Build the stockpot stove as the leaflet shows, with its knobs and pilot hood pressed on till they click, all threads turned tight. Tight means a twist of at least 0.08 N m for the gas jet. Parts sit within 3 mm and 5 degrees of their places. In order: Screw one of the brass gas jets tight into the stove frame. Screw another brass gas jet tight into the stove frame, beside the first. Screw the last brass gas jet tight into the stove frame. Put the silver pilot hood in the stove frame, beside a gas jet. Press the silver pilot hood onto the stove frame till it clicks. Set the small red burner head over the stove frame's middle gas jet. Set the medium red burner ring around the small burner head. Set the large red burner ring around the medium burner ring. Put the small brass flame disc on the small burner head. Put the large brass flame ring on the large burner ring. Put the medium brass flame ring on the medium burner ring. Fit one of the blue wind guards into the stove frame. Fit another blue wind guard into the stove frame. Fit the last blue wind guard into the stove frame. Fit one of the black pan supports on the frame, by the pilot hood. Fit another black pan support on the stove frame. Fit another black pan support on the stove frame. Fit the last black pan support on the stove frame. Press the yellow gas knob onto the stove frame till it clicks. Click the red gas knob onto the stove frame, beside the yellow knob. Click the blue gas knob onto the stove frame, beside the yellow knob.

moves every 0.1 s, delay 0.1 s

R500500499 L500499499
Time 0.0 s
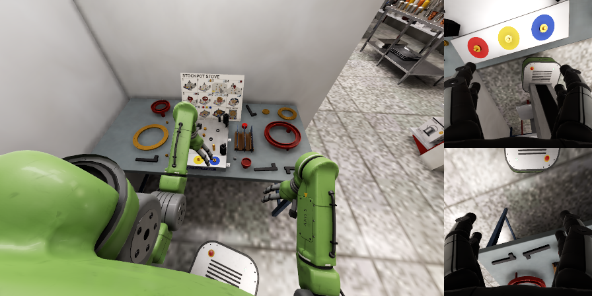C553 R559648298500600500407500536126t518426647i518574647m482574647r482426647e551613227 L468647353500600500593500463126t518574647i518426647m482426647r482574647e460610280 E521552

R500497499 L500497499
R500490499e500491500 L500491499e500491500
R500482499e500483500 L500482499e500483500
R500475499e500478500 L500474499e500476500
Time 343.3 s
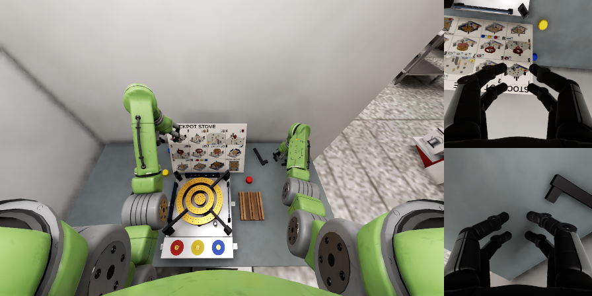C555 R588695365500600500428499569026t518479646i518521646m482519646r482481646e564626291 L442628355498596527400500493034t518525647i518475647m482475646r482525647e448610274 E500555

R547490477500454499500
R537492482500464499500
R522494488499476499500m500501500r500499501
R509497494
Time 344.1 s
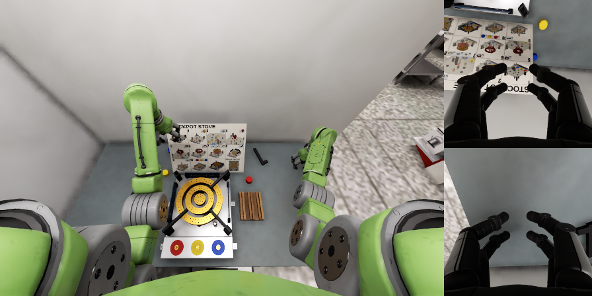C555 R609691354500600500400500503027t518479646i518521647m482522647r482478647e572624286 L442628355498596527400500493034t518525647i518475647m482475646r482525647e448610274 E500555

hold
B500500504
B501500516
B503500534
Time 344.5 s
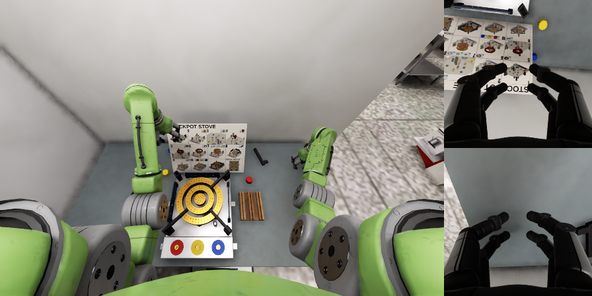C555 R609691354500600500400500503027t518479646i518521647m482522647r482478647e572624286 L442628355498596527400500493034t518525647i518475647m482475646r482525647e448610274 E500555

B504501550
B504501562
B505501568
B505501570
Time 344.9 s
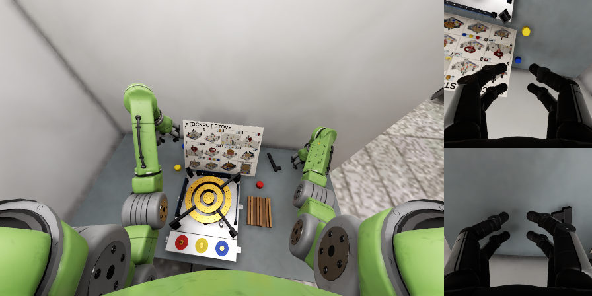C556 R609691354500600500400500503027t518479646i518521647m482522647r482478647e574624284 L442628355498596527400500493034t518525647i518475647m482475646r482525647e449610275 E500555

B505501565
B504501556
B503501542
B501500525
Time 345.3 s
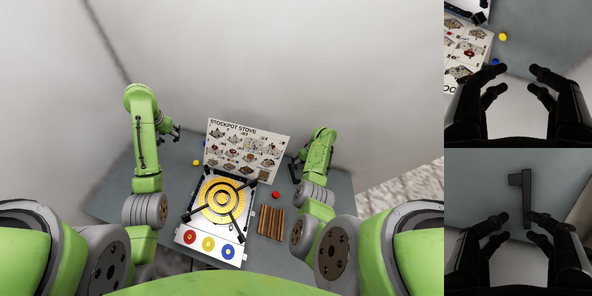C556 R610691354500600500400500503027t518479646i518521647m482522647r482478647e574624285 L442628355498596527400500493034t518525647i518475647m482475646r482525647e449610274 E500555

hold
hold
hold
hold
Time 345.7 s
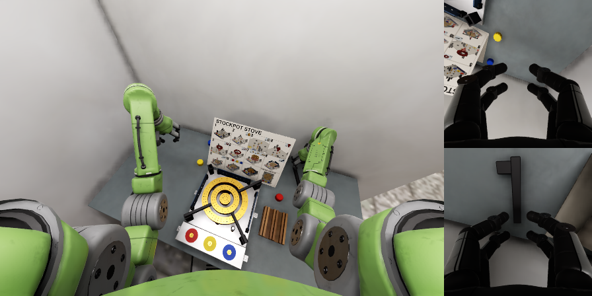C556 R609691354500600500400500503027t518479646i518521647m482522647r482478647e573624286 L442628355498596527400500493034t518525647i518475647m482475646r482525647e448610273 E500555

hold
hold
hold
hold
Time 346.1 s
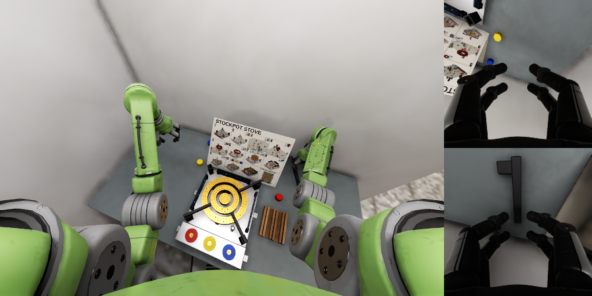C556 R609691354500600500400500503027t518479646i518521647m482522647r482478647e572624286 L442628355498596527400500493034t518525647i518475647m482475646r482525647e448610274 E500555

hold
hold
hold
hold
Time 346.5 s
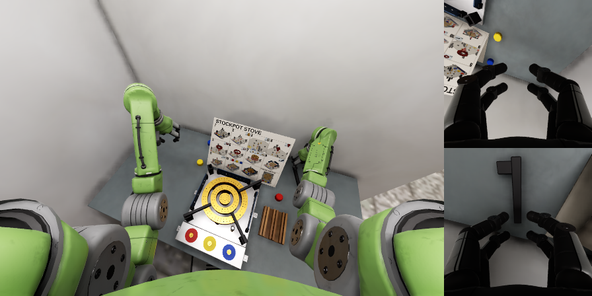C555 R609691354500600500400500503027t518479646i518521647m482522647r482478647e572624287 L442628355498596527400500493034t518525647i518475647m482475646r482525647e448610274 E500555

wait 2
R499510498t500498500i500502500m500501500r500499500
R500521498t500495500i500505500m500504500r500496500
R500528497
R500527498
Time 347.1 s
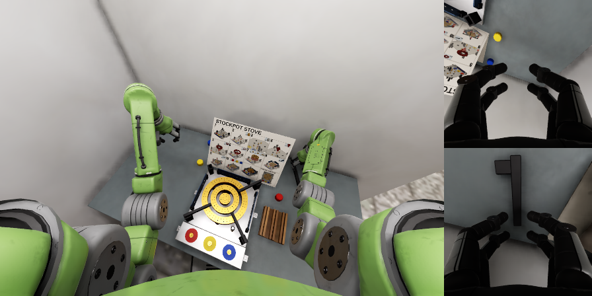C555 R609695354500600500400500503031t518477646i518523647m482523647r482477647e573625287 L442628355498596527400500493034t518525647i518475647m482475646r482525647e448610274 E500555

R499523498
R499516499
R499508499
hold
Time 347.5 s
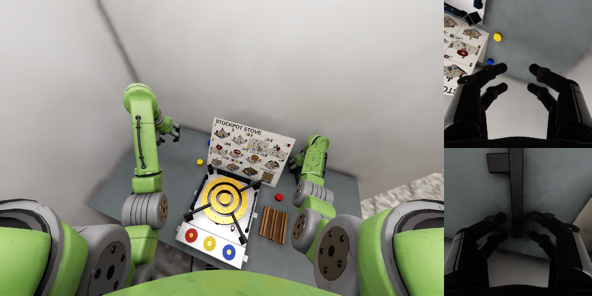C556 R609704354500600499400500503036t518474646i518526647m482526647r482474647e573626288 L442628355498596527400500493034t518525647i518475647m482475646r482525647e448610274 E500555

hold
hold
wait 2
Ri500500499r500499499
R500500498
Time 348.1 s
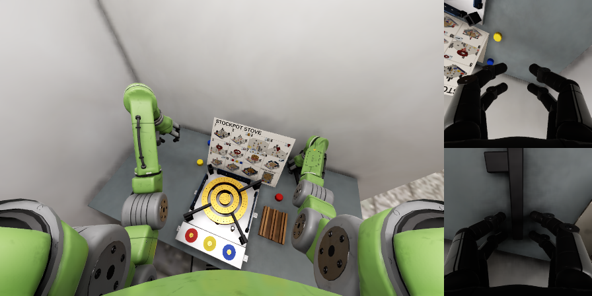C555 R609706354500600500400500503036t518474646i518526647m482526647r482474647e573626288 L442628355498596527400500493034t518525647i518475647m482475646r482525647e448610274 E500555

hold
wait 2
Rt500505500i500496500m500495500r500504500 Li500501500m500501500r500499500
Rt500511500i500490500m500489500r500510500
Rt500512500i500489501m500488500r500511501
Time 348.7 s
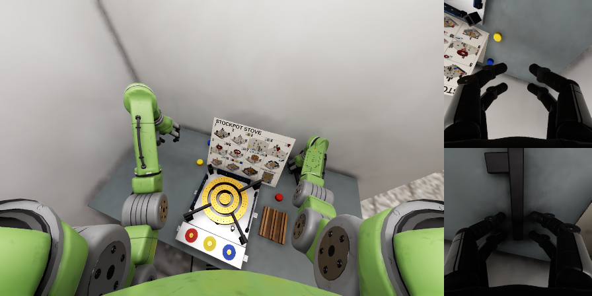C555 R610706354500600500400500503035t518475646i518525646m482525646r482474646e573626287 L442628355498596527400500493033t518525647i518475647m482475646r482525647e448610274 E500555

Rt500511500i500489500m500488500r500511500
Rt500502500i500495500m500495500r500506500
Rt500499500i500499500m500501500r500502500
Rt500511495i500485493m500485493r500514494
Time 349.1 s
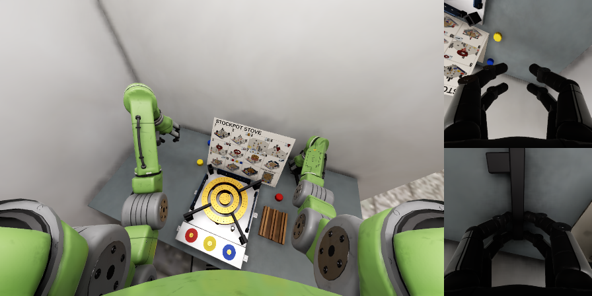C555 R610706354500600500400500503016t518485647i518516647m482515647r482484647e573626288 L442628355498596527400500493033t518525647i518476647m482476646r482524647e448610274 E500555

Rt500522489i500471485m500471485r500529485
Rt500529484i500462476m500461476r500538476
Rr500537478
R499493499i500463477r500536478 L503499500499496497500
R499483498 L511499502498488491500
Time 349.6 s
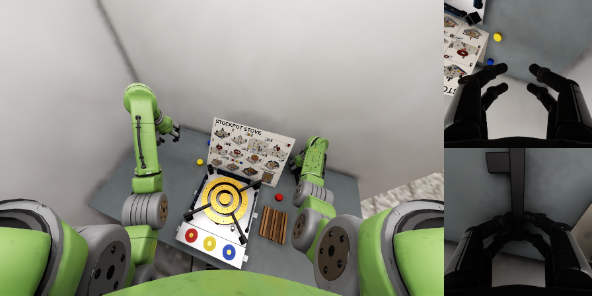C556 R609706354500600500400500503011t518487646i518514646m482514646r482486646e573626287 L442628355498596527400500493033t518525647i518476647m482476646r482524647e448610274 E500555

R497470491502501500500m500463477 L521499504496477484500
R492458478505502500500 L529500506492468477500
R487449468507503500500e489509477 L534499507489463474500e499485514
R482443466507504501500 L536498507487461473500
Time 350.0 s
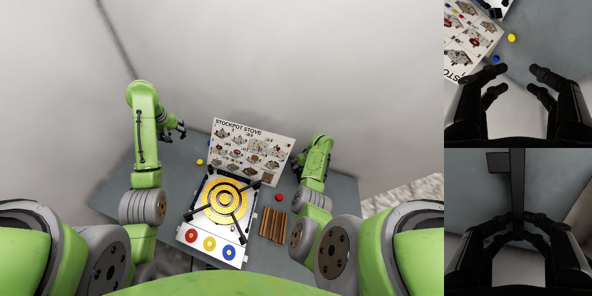C556 R608696349500600503400500504011t518487646i518514646m482514646r482486646e570629280 L450628357511597522408518464033t518525647i518476647m482476646r482524647e448604275 E500555

R476441473506504503500e489502480 L536499507484461474500e499494517
R468443484504504505500e494502490 L536500508480462475500e500493516
R463443498503504507500e497500500 L536500506477463476500e500494514
R458446507502505509500e499497505 L536500502475464477500e500495508
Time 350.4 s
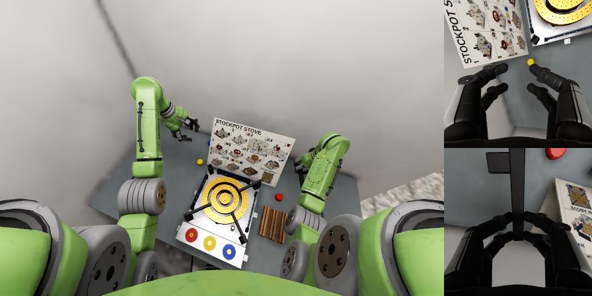C555 R599672340497599513401496509011t518487646i518514646m482514646r482486646e563632268 L467628361536593513452530418033t518525647i518476647m482476646r482524647e448601282 E500555

R454451513501505511500e501496510 L534501493472465479500e500501502
R450456517500505512500 L532500483469467480500
R444466518500505513500 L530501476466469482500e501508494
R439477518501506513500 L529504473463472483500e501513494
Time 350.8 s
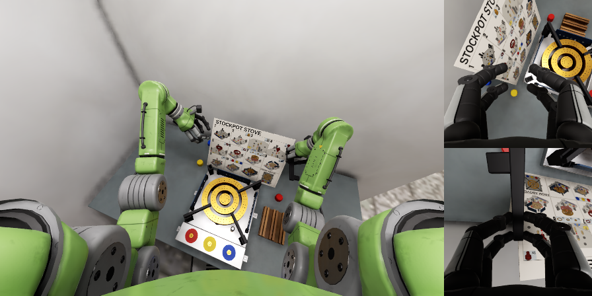C556 R580654344485598517403483516011t518487646i518514646m482514646r482486646e561627270 L482629357559581502504499400033t518525647i518476647m482476646r482524647e448600282 E500555

R437488520502506512500e495501507 L530508476460475486500e502510497
R436494521501506512500 L531513482457477488500
R435497518499505511500 L532517488455480491500
R434495513496504510500e492506510 L533521492453482494500e506500517
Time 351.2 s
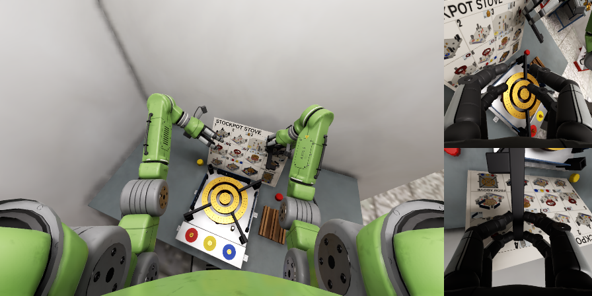C555 R558646352473594520408469523011t518487646i518514646m482514646r482486646e557625275 L494630349574566488531451419033t518525647i518476647m482476646r482524647e450602281 E500555

R441493507495503508500 L529520494458486496500e506506519
R454492502495502506500 L522516495467490498500
R470493499496502504500 L514510496479494499500
R486494498 L506503497491497499500
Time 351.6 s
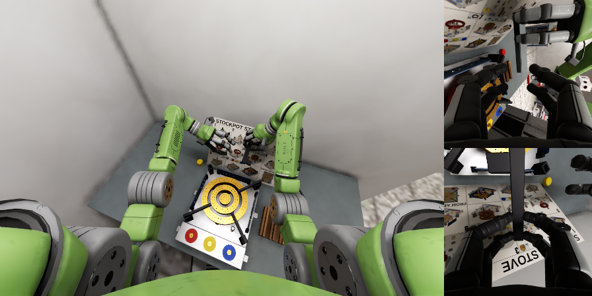C556 R533644356463591516413460530011t518487646i518514646m482514646r482486646e551625279 L506637345583547471539412472033t518525647i518476647m482476646r482524647e452602287 E500555

L501500497498499500500
L500499498
R501499499
hold
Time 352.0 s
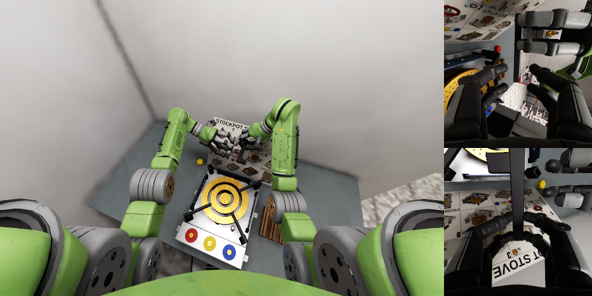C555 R528643356461591515415458532011t518487646i518514646m482514646r482486646e550625280 L509638345585542468540409486033t518525647i518476647m482476646r482524647e452602288 E500555

hold
L498500500
hold
hold
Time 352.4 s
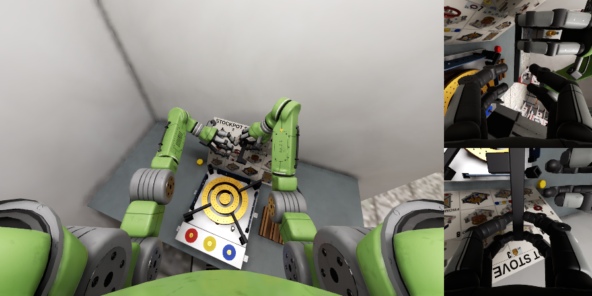C556 R528643356461591515415458532011t518487646i518514646m482514646r482486646e550625280 L509639345585542468540409485033t518525647i518476647m482476646r482524647e452602288 E500555

hold
Re500498502 L511506494501501499500e504511498
Re500497502 L523512490501501498500e508518495
Re500497502 L526514488e509517494
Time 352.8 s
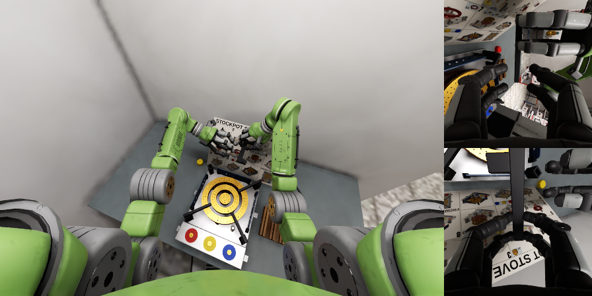C556 R528643356461591515415458532011t518487646i518514646m482514646r482486646e550625280 L510639345585542468539409485033t518525647i518476647m482476646r482524647e453603288 E500555

L522510490
L512506493
L504502496
L499500499501500499500
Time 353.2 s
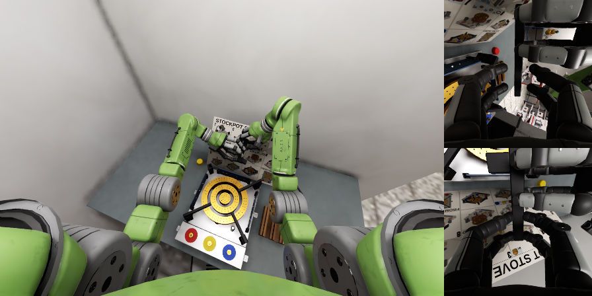C556 R528642356461591515415458532011t518487646i518514646m482514646r482486646e550624280 L519643341585541467538409484033t518525647i518476647m482476646r482524647e456607285 E500555

L499499499
hold
L500499499t500497500i500503500m500502501r500497500
Lt500495500i500506500m500504501r500495500
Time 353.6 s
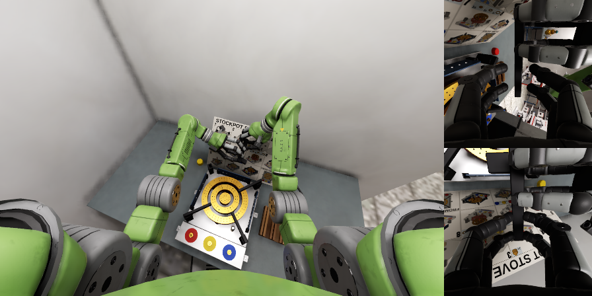C556 R528642356461591515415458532011t518487646i518514646m482514646r482486646e550624280 L519643341585541468537409484033t518525647i518476647m482476646r482524647e456608285 E500555

Lt500495500m500505500r500495500
Lt500495500i500506500m500506500r500495500
Lt500495500i500506500m500506500r500495500
Lt500495500i500506500m500505500r500495500
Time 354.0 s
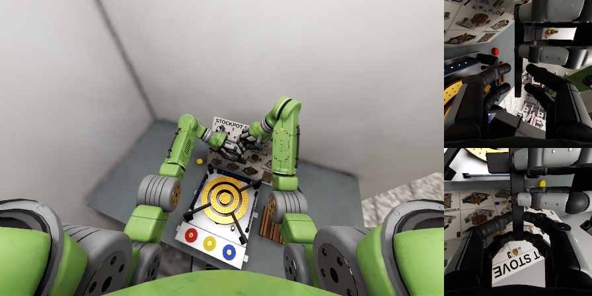C556 R528642356461591515415458532011t518487646i518514646m482514646r482486646e550624280 L519643341585541468537409484021t518519647i518482647m482480647r482519647e456608285 E500555

Lt500495500i500506500m500506500r500495500
Lt500495500i500506500m500506500r500495500
Lt500495500i500506500m500506500r500495500
Lt500501500i500501500m500506500r500499500
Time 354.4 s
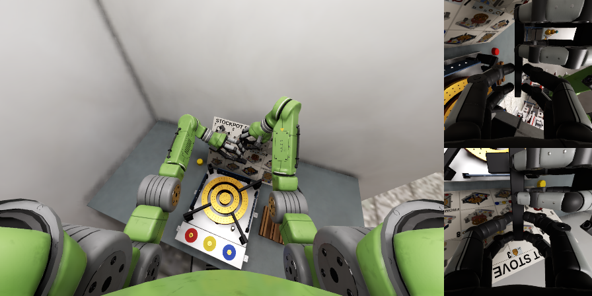C556 R528642356461591515415458532011t518487646i518514646m482514646r482486646e550624280 L519643341585541468537409484010t518513647i518487647m482487647r482513647e456608285 E500555

Lt500488495i500519491m500518492r500483492
Lt500476486i500535478m500533479r500466479
Lt500467479i500544466m500542467r500456467
Li500543467m500541468r500457468
Lt500469480i500543468m500541469r500457469
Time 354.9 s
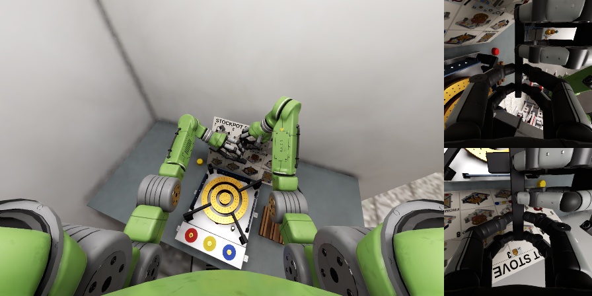C556 R528642356461591515415458532011t518487646i518514646m482514646r482486646e550624280 L519643341585541468537409484006t518511646i518490647m482490646r482512646e456608285 E500555

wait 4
L499499498
hold
hold
hold
R500499499t500514494i500479491m500479491r500520491
Rt499500500i500499500m500499500r500501500
Rt500499500i500501500m500501500r500499500
Rt500499500i500501500m500501500r500499500
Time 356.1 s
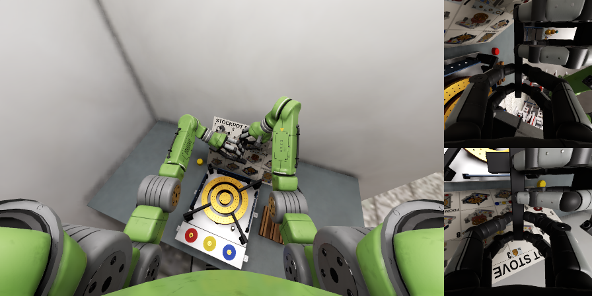C556 R528642356461591515415458532014t518485647i518516647m482515647r482485646e550624280 L519644341585541468538409484005t519511646i518490646m482490646r482511646e456608285 E500555

Rt500499499i500501499m500501499r500499499
Rt500498499i500502499m500502499r500498499
Rt500491500i500509500m500509500r500491500
Ri500508500
L500498499500500500500
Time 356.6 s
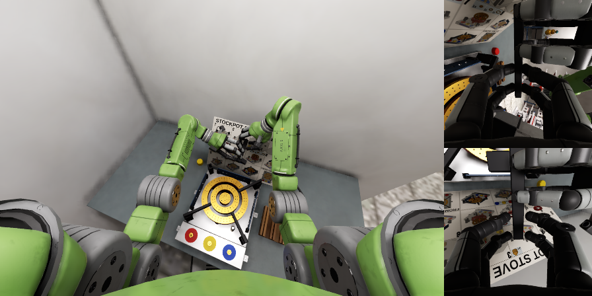C556 R528642356461591515415458532027t518479646i518521646m482521646r482479646e550623280 L519644341585541468538409484005t519511646i518490646m482490646r482511646e456608285 E500555

Ri500502500m500502500
R502493497
R507482496
R518473495502498496500
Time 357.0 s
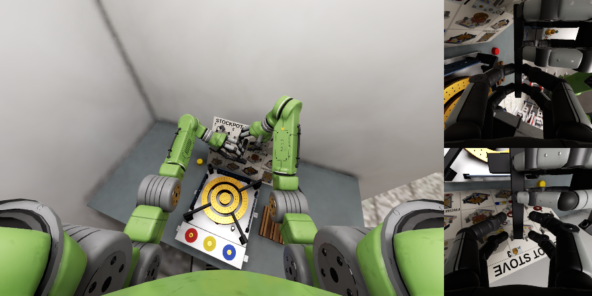C556 R528640356461591515415458532034t518475646i518525646m482525647r482475646e550623280 L519643341585541467538409484005t519511646i518490646m482490646r482511646e456608285 E500555

R532472496506494488500
R543477497509490479500 L497500498505502501500
R549485500510488473500 L493503499513506502500
R546490501509488473500 L488506500523511503500
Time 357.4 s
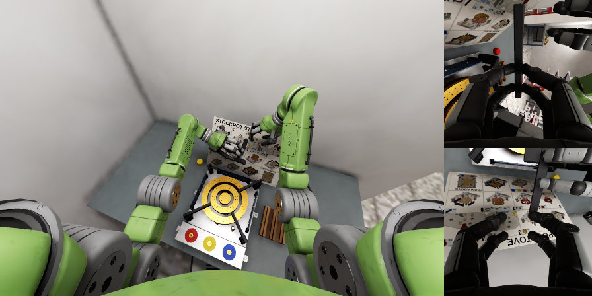C556 R540631355473595519408469523034t518475646i518525646m482525646r482475646e552613278 L519644341585542467538409482005t519511646i518490646m482490646r482511646e456608285 E500555

R537494501507490477500 L484510500531517504500
R524496500504494484500e498489489 L482512500536522506500e500504499
R510498500 L481512500537525507500e501509494
R502499499e499495499 L481512500536527507500e502511494
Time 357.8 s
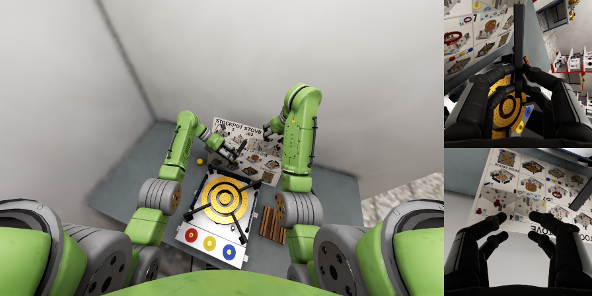C556 R557630356501596527400499507034t518475646i518525646m482525646r482475646e551611274 L512650342572563471532432434005t519511646i518490646m482490646r482511646e456611284 E500555

L481514499533529508500
L481511500531531508500
L481512500529533509500
L481513500527535510500
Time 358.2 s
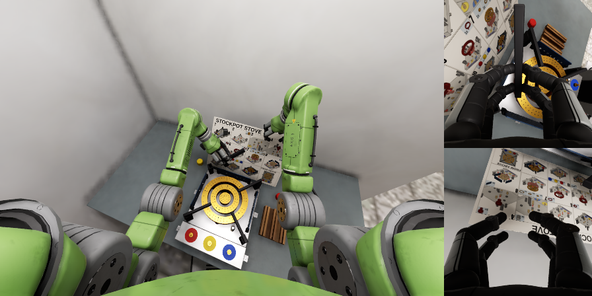C555 R557628356502596527400500507034t518475646i518525646m482525646r482475646e551608273 L503655343553582478501474404005t519511646i518490646m482490646r482511646e457614281 E500555

L482513500525536512500
L481513499523537512500
L481513499520539513500
L481513500517539514500
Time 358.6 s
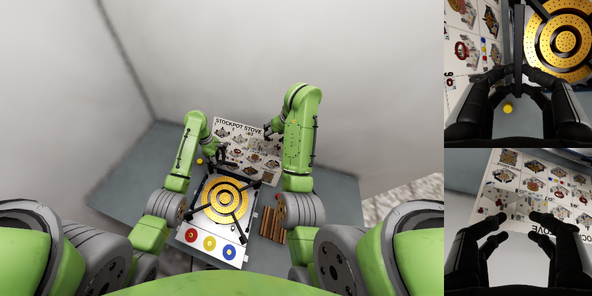C556 R557628356502596527400500507034t518475646i518525646m482525646r482475646e551608273 L496661343532594487459501409005t519511646i518490646m482490646r482511646e458619278 E500555

L483513500514539515500
L484512500510535514500
L487509500507528512500
L492505499504518508500
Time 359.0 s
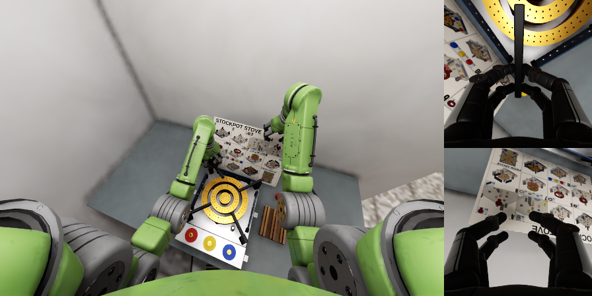C555 R557628356502596527400500507034t518475646i518525646m482525646r482475646e551608273 L488667344507600496417504444005t519511646i518490646m482490646r482511646e461625275 E500555

hold
L499499499500502501500
hold
hold
